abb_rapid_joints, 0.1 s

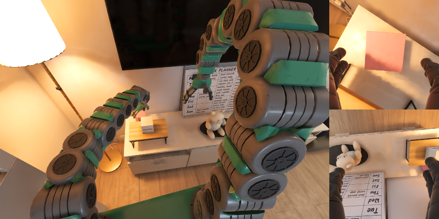R joints 11 7 2 25 -5 20 -93, 537 -329 510, 0 0 -100, 13 99 0, 126, tips 0 -75 146, 12 74 147, -12 74 147. L joints -1 31 -14 6 -20 18 152, 837 -5 149, 29 14 -95, 41 -91 -1, 122, tips 0 70 145, 12 -69 147, -12 -69 147. Camera 27 -18 1050, 65 -16 -74, -23 -97 0
T_ROB_R: MoveAbsJ [11.4,6.6,2.3,25.0,-5.1,20.0,-93.2], vmax, fine, tool0;
T_ROB_R: g_MoveTo 126.1;
T_ROB_R: Set_thumb [0.0,-74.9,145.6];
T_ROB_R: Set_index [11.5,73.6,146.7];
T_ROB_R: Set_middle [-11.5,73.6,146.7];
T_ROB_L: MoveAbsJ [-1.2,30.9,-13.6,5.6,-19.9,18.5,152.0], vmax, fine, tool0;
T_ROB_L: g_MoveTo 122.2;
T_ROB_L: Set_thumb [0.0,70.2,145.4];
T_ROB_L: Set_index [11.5,-69.0,146.8];
T_ROB_L: Set_middle [-11.5,-69.0,146.8];

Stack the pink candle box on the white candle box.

T_ROB_L: MoveAbsJ [-2.0,31.5,-13.0,5.3,-22.2,18.1,153.6], vmax, fine, tool0;
T_ROB_L: g_MoveTo 122.0;
T_ROB_L: Set_thumb [0.0,70.6,145.7];
T_ROB_L: Set_index [11.5,-69.1,147.1];
T_ROB_L: Set_middle [-11.5,-69.1,147.1];
